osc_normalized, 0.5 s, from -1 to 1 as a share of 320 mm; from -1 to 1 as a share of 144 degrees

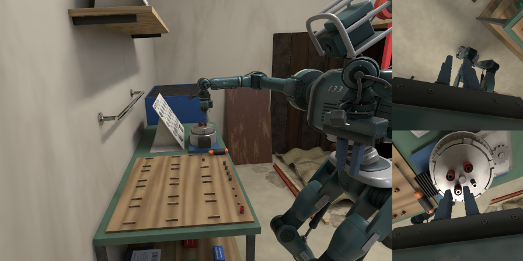R 456 -530 150, -1 0 -100, -29 -96 0, 22. L 298 361 266, -1 0 -100, 30 -95 -1, 21. Base. Camera 703 823 536, -13 -94 -30, -99 16 -5

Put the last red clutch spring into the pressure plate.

[0.004, 0.306, 0.053, -0.001, -0.001, 0.012, 0.42, 0.000, 0.000, 0.000, 0.000, 0.000, 0.000, 0.62, 0.000, 0.000, 0.000]
